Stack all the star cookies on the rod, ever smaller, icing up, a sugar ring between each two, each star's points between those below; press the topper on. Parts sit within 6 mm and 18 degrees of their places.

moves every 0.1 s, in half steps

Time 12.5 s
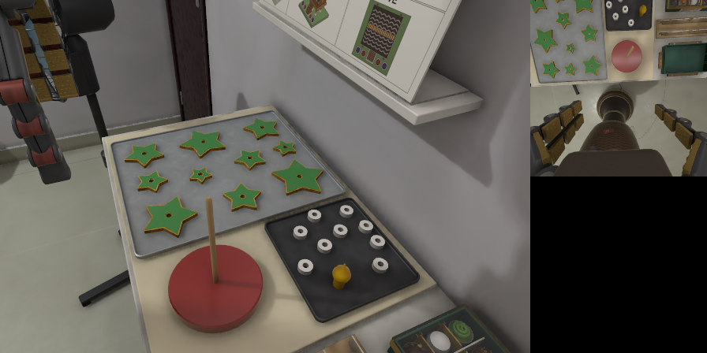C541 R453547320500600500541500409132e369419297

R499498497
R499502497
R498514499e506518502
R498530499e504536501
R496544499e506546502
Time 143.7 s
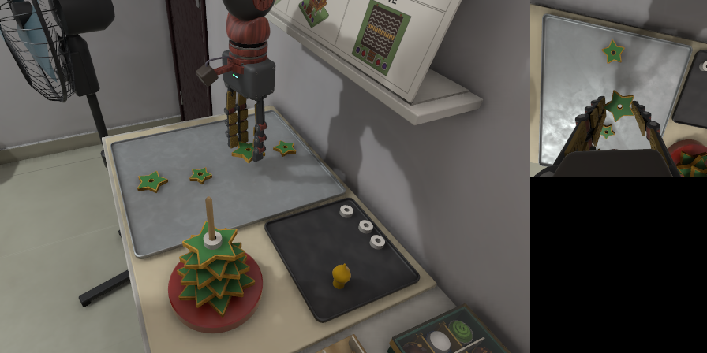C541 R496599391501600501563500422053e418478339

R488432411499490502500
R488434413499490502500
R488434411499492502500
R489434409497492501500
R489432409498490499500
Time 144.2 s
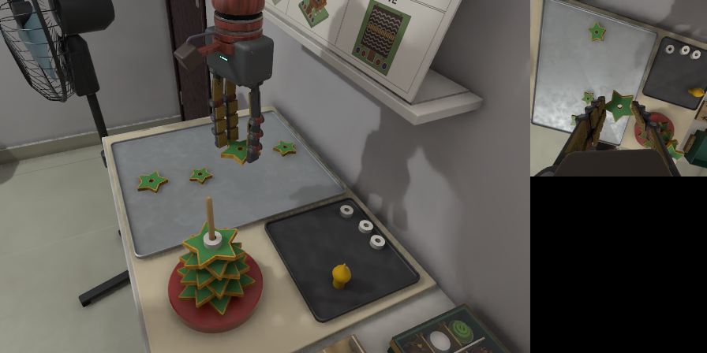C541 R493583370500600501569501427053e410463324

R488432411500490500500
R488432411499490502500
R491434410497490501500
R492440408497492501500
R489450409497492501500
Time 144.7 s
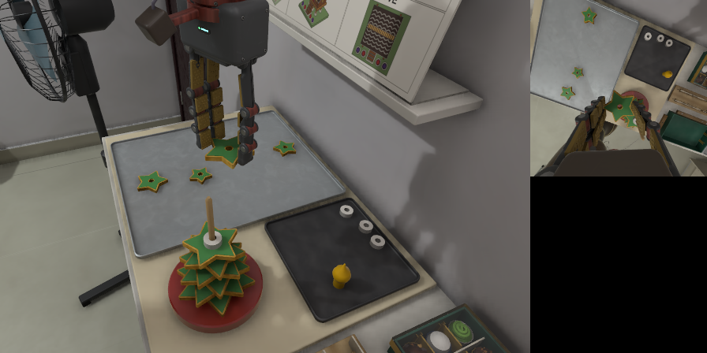C541 R490565345501600501576500434053e399452310

R490470423499492502500
R492490441499494502500
R494502461
R497502480498498499500
R498498488
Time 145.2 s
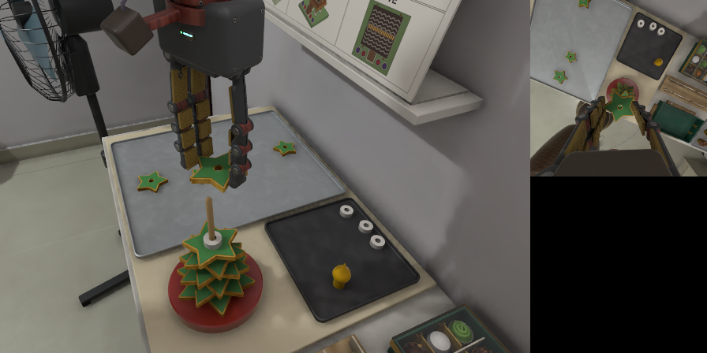C541 R489562331500600501579500438053e396449305

hold
R497496497
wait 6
R498498499
hold
hold
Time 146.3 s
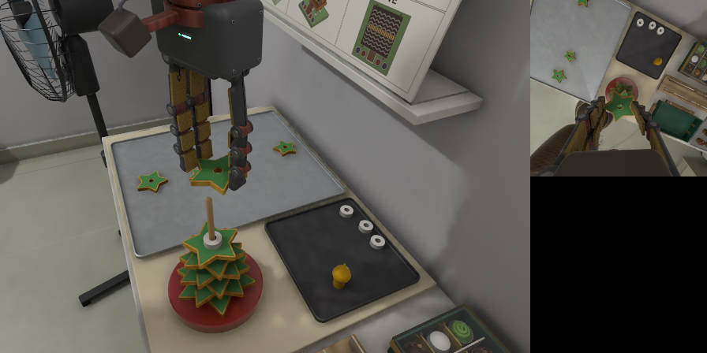C541 R488562330500600500579500438053e396449305

R498496499
hold
R497496497
R494498489
R491500479
R487502469497500501500
R486504464
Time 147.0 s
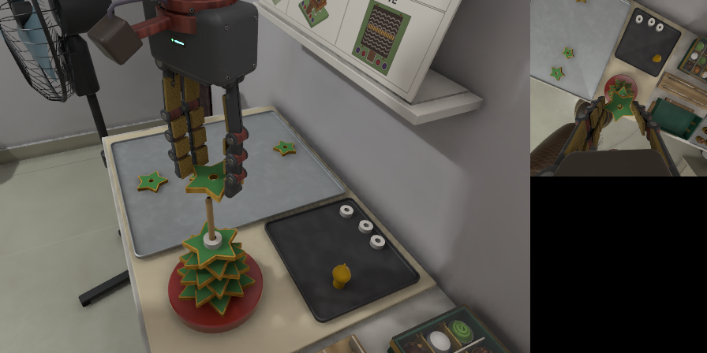C541 R487563327500600499579500438053e394449303

R491508475
R494512489
R496518499
R498524499
R498538499
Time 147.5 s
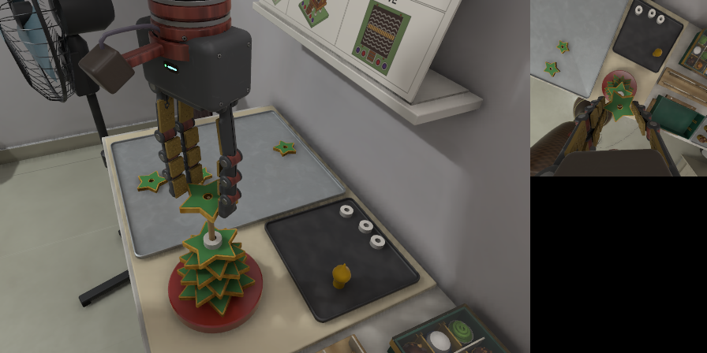C541 R486567323500600499579500438053e395449303

R499552497
R499558497
R496554499500500500514
R496538499
R496522499
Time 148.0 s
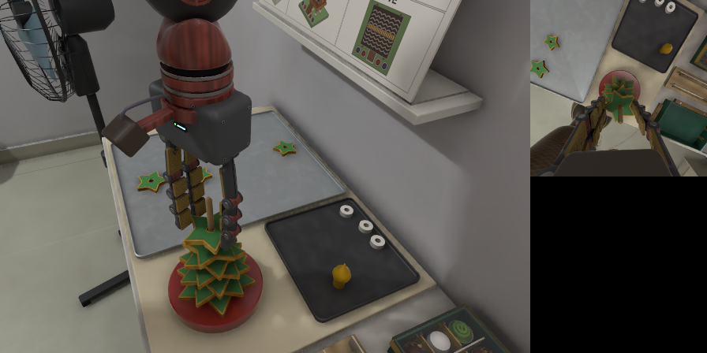C541 R486582323499600499579500438053e401454304

R496508499
hold
hold
hold
hold
hold
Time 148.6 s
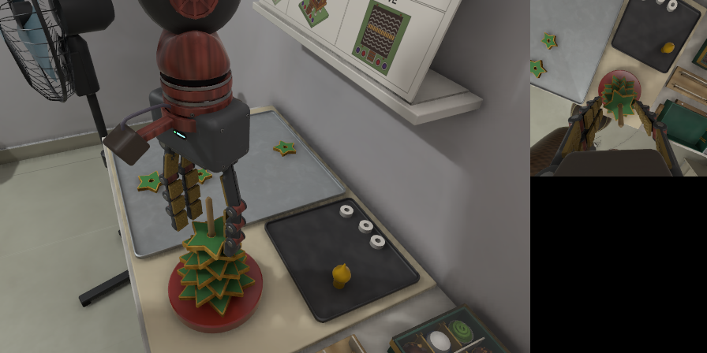C541 R486583323499600499579500438067e402454304

R502484501
R506472507
R523470529
R542478551503502499465
R563498562508510497500
